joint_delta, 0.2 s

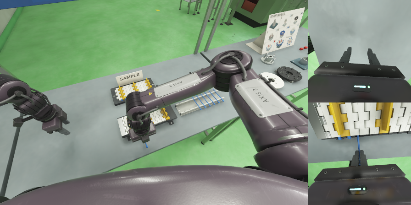R joints 85 6 -110 105 -71 -9 -10, 324 28 57, -1 -1 -100, 30 -95 0, 3. L joints 110 78 -126 109 -73 -2 -132, 393 397 112, 0 0 -100, 95 32 0, 50. Torso joints 807. Base. Camera 125 -4 667, 56 -5 -82, -8 -100 0

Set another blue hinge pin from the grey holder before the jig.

R501502499495505497493511 L499499500498501501500500
